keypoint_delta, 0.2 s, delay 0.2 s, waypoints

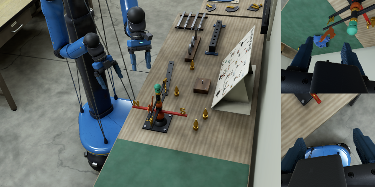R -232 1010 1246, 32 91 -28, -73 5 -68, 94. L -76 871 1160, 3 87 -50, 93 17 34, 56. Base. Camera 1214, -6 66 75, 100 9 0

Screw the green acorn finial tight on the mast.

R500500500 L460490532500479461497474470 B501499500
